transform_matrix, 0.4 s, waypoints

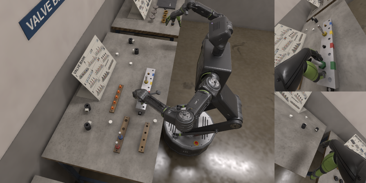R 334 -471 219, -1 -1 -100, 100 0 -1, 96, tips 15 -12 123, 23 106 124, 6 106 125, -10 40 66, -21 39 60. L 450 257 69, 1 1 -100, -47 88 1, 38, tips 15 -20 124, 24 -73 126, 6 -73 125, -10 -40 66, -21 -39 59. Base. Camera 281 1034 1212, 15 -59 -80, -97 -24 -1
right matrix: 0.001 1.000 -0.007 0.334 1.000 -0.001 -0.005 -0.471 -0.005 -0.007 -1.000 0.219; gripper: 0.096; thumb: 0.015 -0.012 0.123; index: 0.023 0.106 0.124; middle: 0.006 0.106 0.125; ring: -0.010 0.040 0.066; little: -0.021 0.039 0.060
left matrix: -0.883 -0.470 0.007 0.450 -0.470 0.883 0.012 0.257 -0.012 0.007 -1.000 0.069; gripper: 0.038; thumb: 0.015 -0.020 0.124; index: 0.024 -0.073 0.126; middle: 0.006 -0.073 0.125; ring: -0.010 -0.040 0.066; little: -0.021 -0.039 0.059
base: 0.000 0.000 0.000

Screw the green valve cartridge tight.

right matrix: 0.001 1.000 -0.009 0.334 1.000 -0.001 -0.004 -0.471 -0.004 -0.009 -1.000 0.219; middle: 0.005 0.106 0.125
left matrix: -0.503 -0.864 0.009 0.450 -0.864 0.503 0.013 0.257 -0.016 -0.002 -1.000 0.068; thumb: 0.014 -0.020 0.124; little: -0.021 -0.039 0.060
